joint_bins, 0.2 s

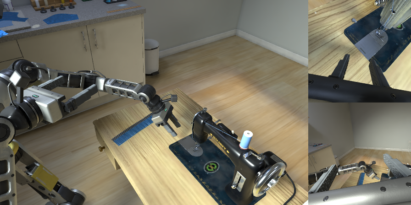R joints 64 16 -33 129 -118 64 15, 360 70 1195, 33 94 -7, 94 -32 12, 110. L joints 37 49 -33 84 -129 58 10, 598 360 801, 63 -8 -77, -13 -99 -1, 47. Torso joints 335. Camera 660 -368 1537, -17 76 -63, 98 21 0

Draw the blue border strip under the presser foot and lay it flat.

128 128 128 128 128 128 128 255 105 154 137 153 154 121 113 144 128
